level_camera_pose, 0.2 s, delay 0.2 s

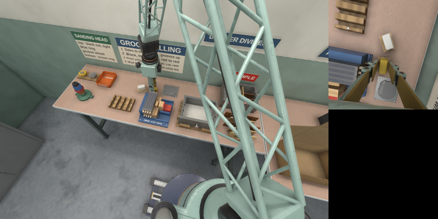R -77 718 619, 0 100 0, 18 0 98, 40. Camera 761, 0 85 53, 100 0 0
R481680405500600500518500598040

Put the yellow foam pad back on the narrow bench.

R481673404
